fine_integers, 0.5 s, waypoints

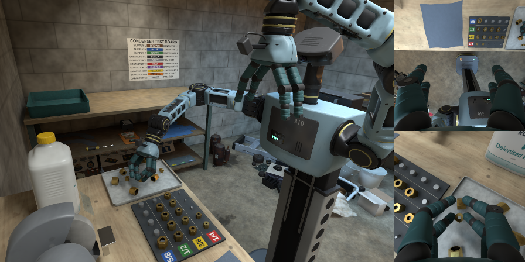R 598 -259 72, 54 35 -77, 55 -84 0, 11, tips 19 -14 131, 19 13 131, -19 15 132, -19 -15 132. L 443 157 452, 0 0 -100, 0 -100 0, 112, tips 19 66 131, 19 -66 131, -19 -66 131, -19 66 131. Base. Camera 819 489 581, -49 -78 -38, -86 52 5
59791,-25879,7191,-26697,-7943,-9674,1071,1858,-1373,13117,1857,1318,13101,-1857,1477,13179,-1857,-1536,13161,44308,15704,45211,-31407,-12,42,11170,1856,6610,13104,1857,-6607,13105,-1857,-6607,13104,-1857,6614,13101,0,0,0

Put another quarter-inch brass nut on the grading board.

52466,-13637,7293,-26356,-8442,-9561,1102,1858,-1359,13121,1857,1351,13112,-1857,1043,13028,-1857,-993,12968,44290,15732,45210,-31412,-13,36,11170,1856,6610,13104,1857,-6607,13105,-1857,-6607,13104,-1857,6614,13101,25,35,2
